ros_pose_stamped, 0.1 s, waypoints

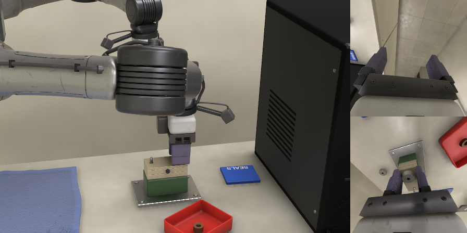R 466 -153 93, 0 0 -100, -10 -100 0, 34. L 450 175 161, 0 0 -100, 0 100 0, 94. Camera 223 -1149 650, 21 89 -42, 97 -22 1
right_pose: {position: {x: 0.4660, y: -0.1526, z: 0.0933}, orientation: {x: 0.999, y: -0.048, z: -0.001, w: 0.000}}
right_gripper: {position: 0.0341}
left_pose: {position: {x: 0.4501, y: 0.1750, z: 0.1605}, orientation: {x: -0.001, y: 1.000, z: 0.000, w: 0.001}}
left_gripper: {position: 0.0937}

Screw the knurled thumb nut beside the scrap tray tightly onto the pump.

right_pose: {position: {x: 0.4662, y: -0.1530, z: 0.0934}, orientation: {x: 0.981, y: 0.193, z: -0.001, w: 0.000}}
right_gripper: {position: 0.0201}
left_pose: {position: {x: 0.4501, y: 0.1750, z: 0.1606}, orientation: {x: -0.001, y: 1.000, z: -0.001, w: 0.001}}
